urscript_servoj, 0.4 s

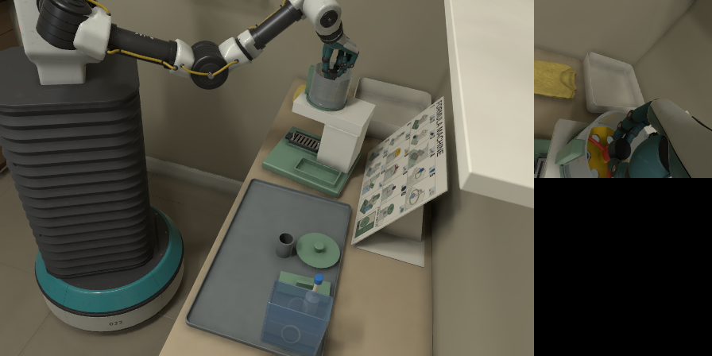R joints 68 0 66 13 -96 -17, 689 -194 1059, 0 0 -100, 93 38 0, 22, tips 14 28 124, 24 64 125, 6 66 125, -10 41 62, -21 39 56. Torso joints 319. Base. Camera 158 -1181 1633, 27 69 -67, 96 -27 11
servoj([1.1813, 0.0051, 1.1571, 0.2322, -1.6684, -0.2977])
rq_move(195)
set_thumb([0.014, 0.028, 0.124])
set_index([0.024, 0.064, 0.125])
set_middle([0.006, 0.066, 0.125])
set_ring([-0.010, 0.041, 0.062])
set_little([-0.021, 0.039, 0.056])
set_torso([0.319])
set_base([0.000, 0.000, 0.0000])

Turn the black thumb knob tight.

servoj([1.1472, -0.1310, 1.1447, -0.2754, -1.6158, 0.2461])
rq_move(236)
set_thumb([0.018, 0.044, 0.120])
set_index([0.023, 0.055, 0.122])
set_middle([0.006, 0.058, 0.122])
set_ring([-0.010, 0.041, 0.058])
set_little([-0.021, 0.039, 0.053])
